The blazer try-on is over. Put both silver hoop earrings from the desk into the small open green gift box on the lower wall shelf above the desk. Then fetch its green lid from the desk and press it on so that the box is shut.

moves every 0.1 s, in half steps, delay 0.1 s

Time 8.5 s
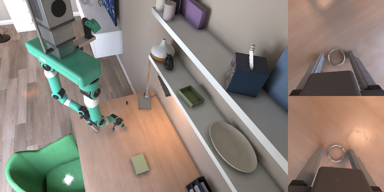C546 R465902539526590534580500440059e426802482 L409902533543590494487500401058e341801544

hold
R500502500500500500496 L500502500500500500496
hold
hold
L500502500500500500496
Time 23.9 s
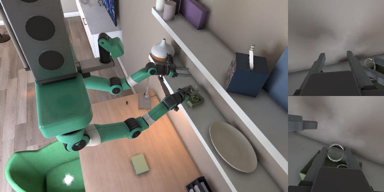C546 R582720483568525569571500430042e490719408 L577707505596522516517499401051e463716481

R492564521488500513500
R496550507491500510500
R499534502494500507510
R500518500495500503509
R500508500498500501500
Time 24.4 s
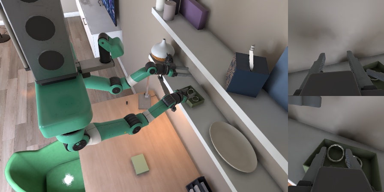C546 R580731487566535567571500430052e490715411 L576706506596522516517499401051e462716482

hold
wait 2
R499486498
R497472497
R495450494
R495436490501500496500 L498498501502498499500
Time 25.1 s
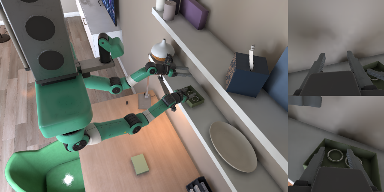C546 R580730487566536566571500430051e490715411 L576706506596522516517499401051e462716482

R498430485499500483500 L491492508509496492500
R500436479498502470500 L483484514515494486500
R500442473495504459500 L477480520520492481500
R498446470495504453500 L473476521523490478500
R497450468492506450500 L471476521523490478500
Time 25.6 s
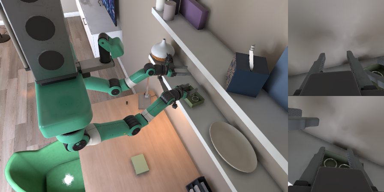C546 R580717484570528565570490429051e489719410 L574704507597515520520505402051e461720481

R494456465492506450500 L467478520525490478500
R490464464489508451500 L465480519525490480500
R488472463487508452500 L462484516526488481500
R484480462484510454500 L461484513526488483500
R482484463484510454500 L459486511528490483500
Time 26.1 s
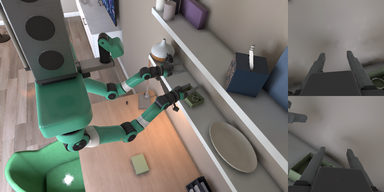C546 R578708477579506561559462428051e483729407 L568700512596496528528518406051e455729480

R480488463482512455500 L458488509527490485500
R478492462480512455500 L458490507529490486500
R473494463479512456500 L458494502529490486500
R471496462477512456495 L458496500531490488496
R471498464477512458500 L459500498530490490500
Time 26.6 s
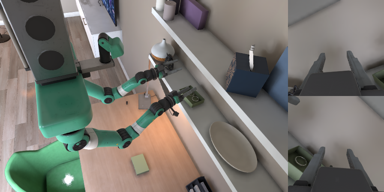C546 R574706469582488555537437431051e477737403 L559698513592480533538533413051e449736479

R468502466474514459500 L457500496530490490500
R464506467474514459496 L457506491530492490500
R453512468477512458500 L453512484530496490496
R437526461481508457496 L441528472529500488500
R421542456485504460500 L430544463525506485496
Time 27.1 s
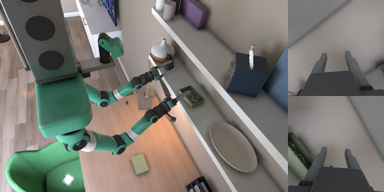C546 R567706462581473551510419442043e470745397 L550698512588466532545547424043e441743477

R422552454489502468496 L431554459519510485500
R431554459493500475500 L438556463514510489496
R444554463495500482496 L448552470511508491500
R447558466490502483500 L452558471514506496496
R449568466478506481496 L455568468523504500500
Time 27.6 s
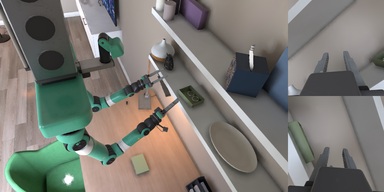C546 R553716453575460552490415449031e457754388 L538708505587455523546553429035e427752474

R453574469469510478500 L461576463531500507496
R459572477463510477496 L469574462536500511500
R465566485459510476500 L479570465538498513496
R469562491459510476496 L485566466538498513500
R473562494457510477500 L489566468537500515496
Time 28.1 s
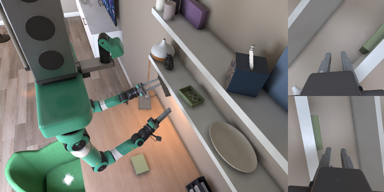C546 R543730448572460557474409468023e447758381 L530722498588455513543568441023e417756471

R474564495457510477496 L489568468537500515500
R474566495456508479500 L489572466537502517496
R474572495456508481496 L489576466536502519500
R474574495456506481500 L489582466534504520496
R474578495453506482497 L489586466534504520500
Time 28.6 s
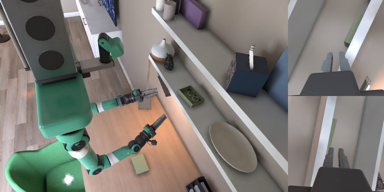C546 R538743446570467563458409499011e442759377 L527737491593463502535586462015e412758470

R476580495453504482500 L489590466536506521497
R475584493453504484497 L487594465535506523500
R476588491453502484500 L485596466534508525497
R477592487452502486500 L482600468534508525500
R477596485452500486500 L480604467534510527500
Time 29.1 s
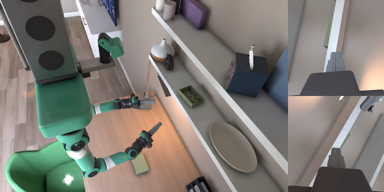C546 R532760445569481570448420529000e437759374 L525755484597479491520597483000e408758469

R476600483451500488500 L478608469534512527500
R475602478451500490500 L475610470531512528500
R476604476450500492500 L471614473531512528500
R475606472452498492500 L466616473531514530500
R474608467452498494500 L461618476531514530500
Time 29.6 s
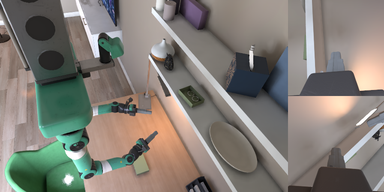C546 R528780441568499573442439554000e433759372 L520777478598500481501600506000e405759468

R473610463451496496500 L459620477530516532500
R473612457449496497500 L454622480530516532500
R472614452449496497500 L449622483530516534500
R471614448450496500500 L442622483530518534500
R471608448454496501500 L439616486528518533500
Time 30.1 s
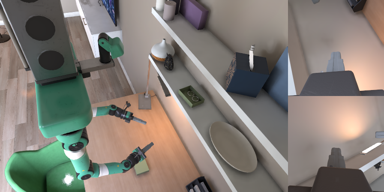C546 R522803433567522571438464570000e431759371 L512801473593526474482594528000e404759468

R473596448460496503500 L443602489523516530500
R477580456466498503500 L452582492518512524500
R481560465474498503500 L464560496513510518500
R486540475483498501500 L474540497509508513500
R493522488 L486522498506504508500
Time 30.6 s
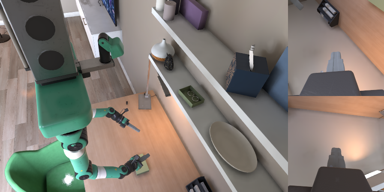C546 R517821424565542564437483576000e430759371 L501821471583547470468584545000e403759468

R497510495496500501500
hold
hold
hold
hold
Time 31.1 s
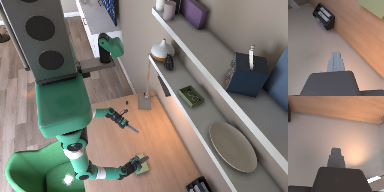C546 R516824422565544562437486576000e429759371 L499824470581551470466581548000e403759468

R500504500 L500504500
R500512500e500512500 L500512500e502512501
R500522500e500524500 L500522500e502524501
R500534500e498536499 L500534500e500536500
R500544500e500544500 L500544500e500544500
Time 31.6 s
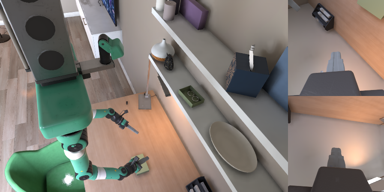C546 R516826422565545562437486576000e430761371 L499826470581551470466581548000e403760468

R500556500e504550501 L500554500e504550501
R500564500e508554502 L500564500e509552505
R500562500e506554502 L500562500e507554504
R500560500e504554501 L500560500e505554504
R500556500e502554501 L499556502e502554501
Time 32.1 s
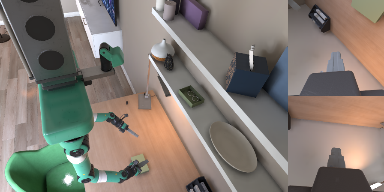C546 R516838422565545562437486576000e431771371 L499838470581551470466581548000e404770468

R500552500e500554500 L500552500e500554500
R500552500e500554500 L500552500e500554500
R500552500e498554499 L500552500e500554500
R500554500e500554500 L500556500e500554500
R500552500e498554499 L500554500e500554500
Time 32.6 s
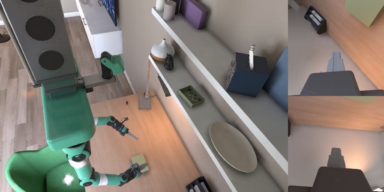C546 R516849422565545562437486576000e431782371 L499849470581551470466581548000e404781468

R500556500e500554500 L500556500e502554501
R500554500e500554500 L500554500e500554500
R500554500e500554500 L500552500e500554500
R500554500e500554500 L500552500e500554500
R500552500e500554500 L500552500e500554500
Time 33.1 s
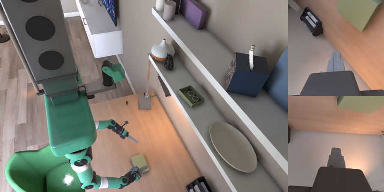C546 R516860422565544562437486576000e431793371 L499860471581551470466581548000e404792468

R500554500e500554500 L500556500e502554501
R500552500e498554499 L500552500e500554500
R500554500e500554500 L500554500e500554500
R500554500e500554500 L500552500e500554500
R500554500e500554500 L500554500e500554500
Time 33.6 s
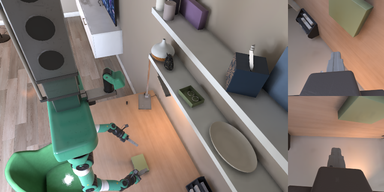C546 R516871422565545562437486576000e431804371 L499871470581551470466581548000e404803468

R500554500e500554500 L500554500e500554500
R500554500e500554500 L500554500e500554500
R500554500e500554500 L500554500e500554500
R500552500e500554500 L500552500e500554500
R500552500e500554500 L500552500e500554500
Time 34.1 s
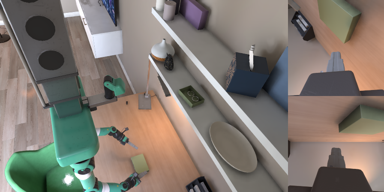C546 R516882422565545562437486576000e431815371 L499882470581551470466581548000e404814468

R500548500e496554499 L500548500e496554499
R500542500e490554497 L500542500e493556496
R500532500e490544497 L500532500e493544496
R500520500e494528498 L500520500e494528498
hold
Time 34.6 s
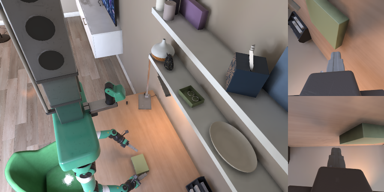C546 R516891422565544562437486576000e430826371 L499891470581551470466581548000e403825468

hold
hold
R492514498 L492512500
R486526498 L487524496
R482540503 L486538492499500502500
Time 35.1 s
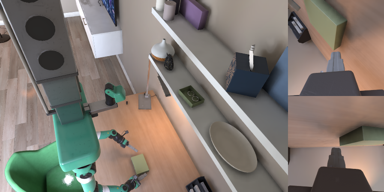C546 R516892422565544562437486576000e429827371 L499892470581551470466581548000e403827468

R482544511 L494542484
R486536521 L502536478498502501500
R489524524 L508524473
R489514522 L507512477
R492508519 L506506481
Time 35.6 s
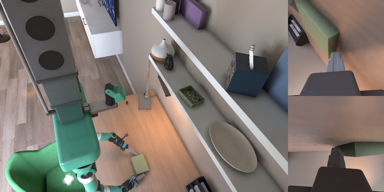C546 R513899425565544562437486576000e433827372 L498899467580551469466582547000e406826469

hold
R496502507499500502500
hold
hold
hold
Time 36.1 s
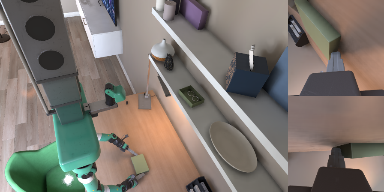C546 R512900426565545561438486577000e434827372 L498899465580551469466582547000e407826469

R496502505500498500500
hold
hold
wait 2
R496500505 L502498494
R496494505e504490501 L502492494e502490501
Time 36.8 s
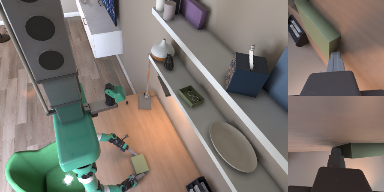C546 R512900426566545561438486577000e433827372 L498899465580551469466582547000e407826469

R496482505e504480501 L500480494e502478501
R498466506e504464501 L500466494e502464501
R500452506e502454501 L502454494e500454500
R500440506e494448498 L502442494e494450498
R498434506e492446498 L500436494e493448496
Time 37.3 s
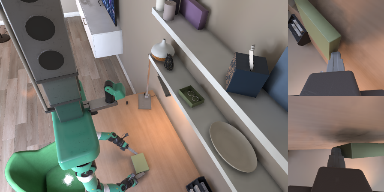C546 R512894426565545561438487577000e433823372 L498894466580551470466581547000e407822469

R498434506e492444498 L500436494e493446496
R498438506e498444499 L500440494e498444499
R498442506e502444501 L502444494e502444501
R498442506e502444501 L502444494e502444501
R498442506e500444500 L502442494e502444501
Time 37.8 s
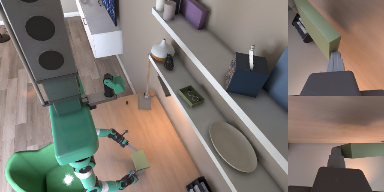C546 R512882426565545561438487577000e432811372 L498881466580552470466581547000e405811468

R498440506e500444500 L502442494e500444500
R498444506e502444501 L502444494e502444501
R498444506e502446501 L502444494e502444501
R498446506e504446501 L502446494e504446501
R498444506e502446501 L502446494e502446501
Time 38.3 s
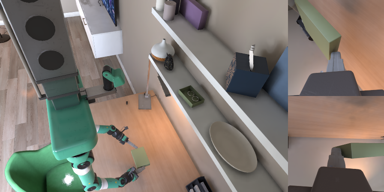C546 R512870426565545561438487577000e432800371 L498869466580551470466581547000e405799468

R498444506e502446501 L500446494e502446501
R499444504e502446501 L500446494e502446501
R499444504e502446501 L500446494e502446501
R499446504e504446501 L502448494e504446501
R498444506e502446501 L502446494e502446501
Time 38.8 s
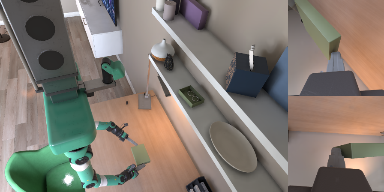C546 R512859426565545561438487577000e432789371 L498858466580551470466581547000e405788468

R498444506e502446501 L502444494e502446501
R498444506e502446501 L502444494e502446501
R498448506e506446502 L502448494e506444502
R498456506e513446506 L502456494e513444504
R498466506e515454506 L502468494e515452504
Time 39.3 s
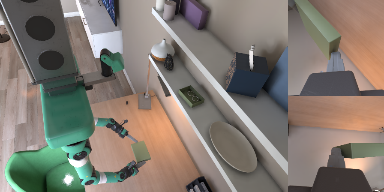C546 R512848426565545561438487577000e432778371 L498848466580551470466581547000e405777468

R498478506e511470505 L502480494e512468503
hold
hold
hold
R502488507 L504488495
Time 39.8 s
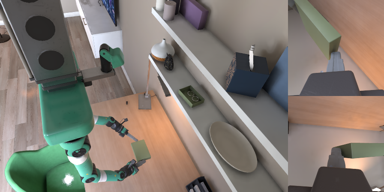C546 R512845426565545561438487577000e434772372 L498844466580551470466581547000e407771469

R504476507 L506476495
R508458509 L509460496
R512444510502496501500 L511446499500500500500
R515430513 L515430500
R517416513 L516418501
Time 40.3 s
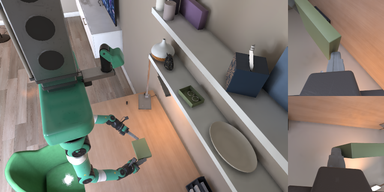C546 R513839427565545561437486577000e430772371 L500838466580552470465581547000e404772468

R519402514500496500500 L520402502498498499500
R523388513500494500500 L522390502
R527376514 L525378501498498499500
R529368515 L526370503498498499500
R529362515500496500500 L528364504498498499500
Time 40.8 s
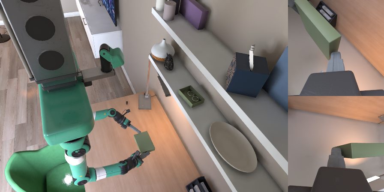C546 R518818429564545563435487575000e425771369 L504817468581552471465581547000e398772465

R529360515 L528360504498498499500
R532360513502496501500 L530360505498498499500
R531360515502496501500 L530360505498498499500
R533360516502494501500 L530360505498498499500
R532358518 L529360507498496499500
